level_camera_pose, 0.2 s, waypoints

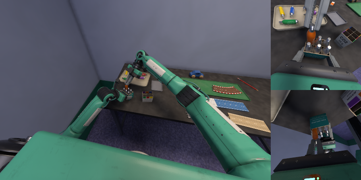R -59 453 475, -52 74 -44, 66 2 -75, 8. L -67 539 435, 49 68 55, 75 0 -67, 73. Camera 574, 0 74 67, 100 0 0
R485613369448574456566502425008 L483635359549568555575500433073

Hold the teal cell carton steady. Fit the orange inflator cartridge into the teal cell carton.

R485618369448574456566501425000 L483634359549567555575500434068
